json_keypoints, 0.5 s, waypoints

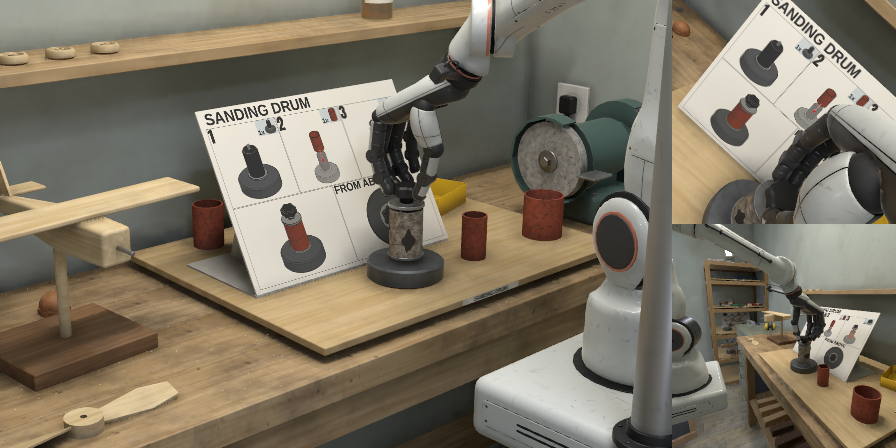R 530 -41 176, -1 0 -100, 99 16 -1, 33, tips 22 40 176, 30 93 178, 6 95 178, -18 90 172, -40 92 156. Base. Camera -655 1157 660, 71 -63 -31, -66 -75 0
{"arm": {"points": [530.4, -41.0, 295.9, 503.7, -45.2, 176.0, 555.7, -36.6, 175.8], "thumb": [21.9, 40.3, 175.9], "index": [29.8, 93.4, 177.6], "middle": [5.5, 95.1, 177.8], "ring": [-17.8, 89.6, 172.3], "little": [-39.6, 92.3, 155.5]}, "base": [0.0, 0.0, 0.000]}

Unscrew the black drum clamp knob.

{"arm": {"points": [528.4, -43.7, 295.7, 513.8, -54.9, 175.7, 541.9, -29.2, 175.9], "thumb": [21.9, 63.3, 169.0], "index": [29.0, 79.7, 173.8], "middle": [6.3, 86.0, 175.1], "ring": [-17.8, 89.5, 172.2], "little": [-39.5, 93.0, 155.5]}}
